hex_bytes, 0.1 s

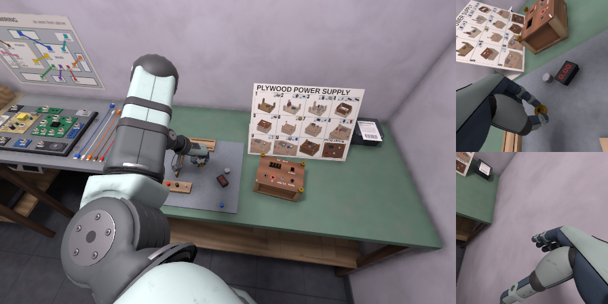R 521 214 -184, 0 100 0, 69 0 73, 81, tips 13 -10 103, 18 89 104, 3 90 105, -11 90 102. L -101 678 473, 0 100 0, -91 0 -40, 5, tips 13 -25 104, 14 -50 105, 5 -37 55, -8 -34 49. Base. Head 43 52. Camera 764, 0 79 61, 100 0 0

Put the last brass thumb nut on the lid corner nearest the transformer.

7FD7FC80080080080000080080080080080080080080080080080080087C7927997F67F86F3FFF8008008008008008008007F97EE8007F47ED800800800800800
